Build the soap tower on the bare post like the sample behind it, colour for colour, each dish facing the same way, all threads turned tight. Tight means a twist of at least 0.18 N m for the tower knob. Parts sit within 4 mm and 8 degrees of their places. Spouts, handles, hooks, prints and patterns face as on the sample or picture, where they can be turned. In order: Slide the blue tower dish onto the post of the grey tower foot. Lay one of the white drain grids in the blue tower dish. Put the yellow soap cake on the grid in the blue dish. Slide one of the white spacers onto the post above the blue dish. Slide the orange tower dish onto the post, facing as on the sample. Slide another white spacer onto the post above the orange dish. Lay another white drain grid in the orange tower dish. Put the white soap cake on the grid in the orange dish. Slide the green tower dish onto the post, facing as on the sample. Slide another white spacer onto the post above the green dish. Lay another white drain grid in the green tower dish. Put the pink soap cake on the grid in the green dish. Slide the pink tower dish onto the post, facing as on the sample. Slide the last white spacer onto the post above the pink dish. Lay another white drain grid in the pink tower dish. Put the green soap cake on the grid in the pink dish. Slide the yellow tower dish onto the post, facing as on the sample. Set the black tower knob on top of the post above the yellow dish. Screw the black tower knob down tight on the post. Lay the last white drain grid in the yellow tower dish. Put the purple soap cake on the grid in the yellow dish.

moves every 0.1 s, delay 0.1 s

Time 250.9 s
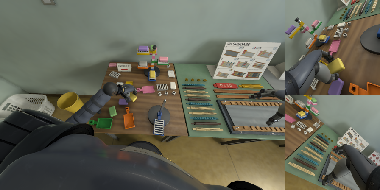C557 R625592292500600500506500600096t515488623i521606624m504606625r487607622l472604602e630537188 L482647331503600500426502433041t515480624i524424625m507424625r490457556l478459551e402617267 E518557

L514497441499527498500
L520496443499527499500
L529495448500527500500
L539494456500526501500
L548492464500524501500
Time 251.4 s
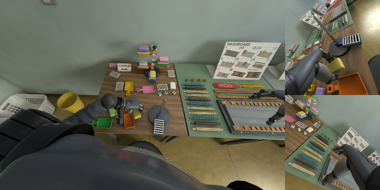C557 R625592292500600500506500600096t515488623i521606624m504606625r487607622l472604602e631537188 L496644303503600498403503476041t515480624i524424625m507424625r490457556l478459551e400616268 E518557

L554491472500522501500
L557491479501519501500e563524527
L553494484501516501500e560518522
L544500488501513501500e548511516
L530508492501509501500
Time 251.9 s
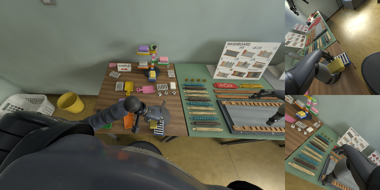C557 R625593292500600500506500600096t515488623i521606624m504606625r487607622l472604602e630537188 L522641292500600500400500509041t515480624i524424625m507424625r490457556l478459551e428626281 E518557

L516514496500505500500
L505514499
L500508500500500499500
hold
hold
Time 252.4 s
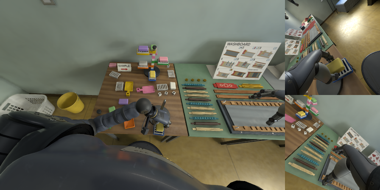C557 R625592292500600500506500600096t515488623i521606624m504606625r487607622l472604602e630537188 L527646290500600500401500513041t515480624i524424625m507424625r490457556l478459551e432627280 E518557

L500499500
hold
L500500500
L500502499501500500500
L501505499503500501500
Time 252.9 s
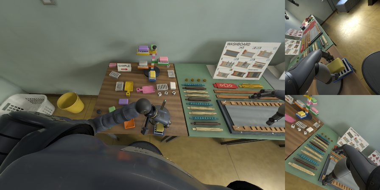C557 R625592292500600500506500600096t515488623i521606624m504606625r487607622l472604602e630537188 L527647290500600500401500513041t515480624i524424625m507424625r490457556l478459551e432627280 E518557

L501508499
L500509499
L499509500
L500508500
hold
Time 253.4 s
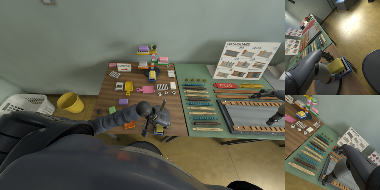C557 R625592292500600500506500600096t515488623i521606624m504606625r487607622l472604602e630537188 L527651290499600503401498513041t515480624i524424625m507424625r490457556l478459551e431627279 E518557

L500501500
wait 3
Ri501500500r500492501l500499501
Ri502500500m501500500r500462496l502480507
Ri502500500m502500500r502437471l505448498
Rm502500500r502447450l507438471
